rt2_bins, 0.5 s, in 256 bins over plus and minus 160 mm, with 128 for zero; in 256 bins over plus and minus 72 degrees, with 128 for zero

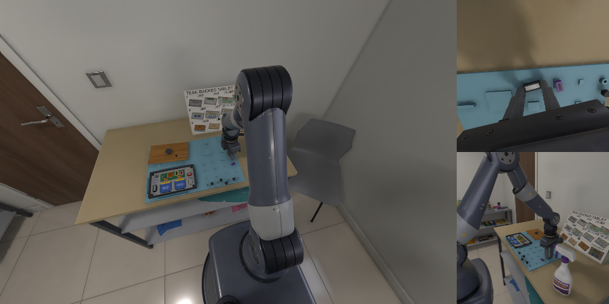R 504 -2 29, 0 0 -100, -98 -22 0, 32. Base. Camera 15 135 676, 61 -16 -77, -25 -97 0

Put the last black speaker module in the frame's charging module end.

0 126 132 139 128 128 127 196 128 128 128
